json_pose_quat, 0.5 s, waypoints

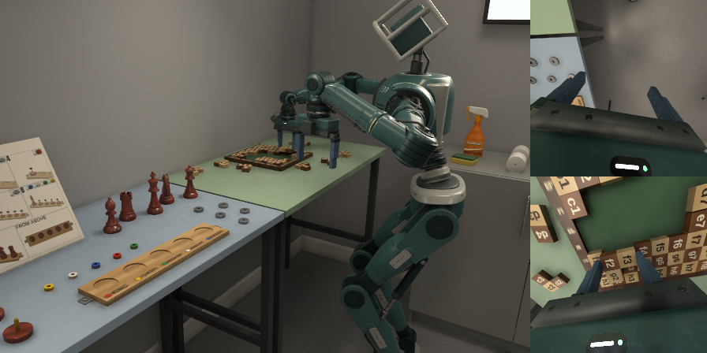R 534 -264 857, 0 -1 -100, 97 -25 0, 58. L 266 439 1013, 0 1 -100, -86 50 0, 110. Base. Camera 23 1690 1373, 28 -91 -31, -95 -30 2
{"right": {"position": [0.534, -0.264, 0.857], "rotation": [0.001, 0.789, 0.614, -0.003], "gripper": 0.058}, "left": {"position": [0.266, 0.439, 1.013], "rotation": [0.001, -0.499, 0.867, 0.003], "gripper": 0.110}, "base": [0.000, 0.000, 0.000]}

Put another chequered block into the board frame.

{"right": {"position": [0.535, -0.263, 0.852], "rotation": [0.001, 0.791, 0.612, -0.004], "gripper": 0.048}, "left": {"position": [0.266, 0.438, 1.013]}}
